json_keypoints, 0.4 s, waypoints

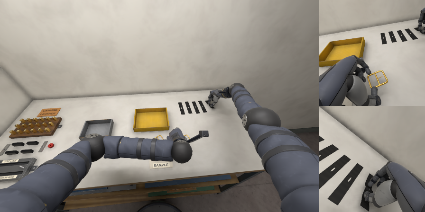R 741 -354 15, -3 10 -99, 98 20 -1, 7, tips 16 28 125, 16 56 125, 6 44 74, -10 40 66, -21 39 60. L 442 -120 44, 17 -39 -91, -92 -40 0, 21, tips 17 -21 107, 17 -70 108, 6 -44 67, -10 -42 59, -21 -40 54. Base. Head 0 46. Camera 128 1 621, 70 0 -72, 0 -100 0
{"right": {"points": [745.0, -366.3, 134.0, 728.0, -356.9, 14.8, 754.5, -351.4, 14.5], "thumb": [15.6, 27.9, 124.5], "index": [16.4, 56.4, 125.2], "middle": [6.5, 43.5, 74.2], "ring": [-9.7, 40.2, 66.1], "little": [-20.9, 39.1, 60.0]}, "left": {"points": [421.7, -73.4, 152.6, 423.2, -128.0, 43.9, 460.4, -112.0, 43.9], "thumb": [17.2, -21.4, 107.2], "index": [16.8, -70.3, 107.7], "middle": [6.5, -43.6, 67.2], "ring": [-10.2, -41.6, 59.2], "little": [-21.4, -40.1, 53.7]}, "base": [0.0, 0.0, 0.000], "head": [0.001, 0.804]}

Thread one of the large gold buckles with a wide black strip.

{"right": {"points": [744.8, -364.6, 127.2, 729.9, -354.8, 8.0, 751.8, -350.2, 7.7], "thumb": [15.5, 29.5, 123.9], "index": [16.4, 49.4, 125.4], "middle": [6.3, 43.5, 73.7], "ring": [-9.9, 40.2, 66.3], "little": [-20.7, 39.1, 60.1]}, "left": {"points": [423.3, -73.4, 152.1, 426.4, -127.2, 43.3, 460.0, -112.7, 43.2], "thumb": [16.8, -24.2, 105.8], "index": [18.1, -65.5, 106.9], "middle": [6.5, -44.6, 66.4], "ring": [-10.4, -41.7, 58.4], "little": [-20.9, -40.0, 53.7]}, "base": [0.0, 0.0, 0.001], "head": [0.001, 0.798]}
